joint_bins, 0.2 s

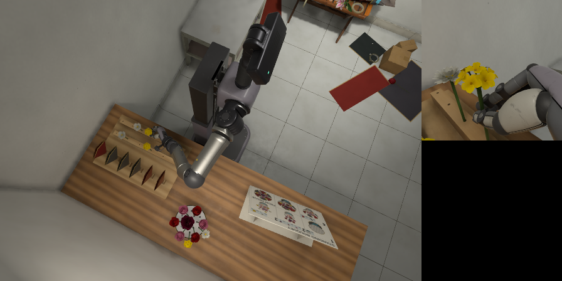R joints 119 93 -68 112 82 30 89, -321 -313 105, -80 -30 -52, -42 90 14, 1, tips 12 30 105, 17 41 105, 3 44 104, -11 40 102. Torso joints 830. Base. Camera 130 -488 1427, -9 21 -97, 90 44 1

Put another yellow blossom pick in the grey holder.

123 120 125 136 124 120 132 0 128 129 128 128 128 128 128 128 128 128 128 128 128 128 128 128
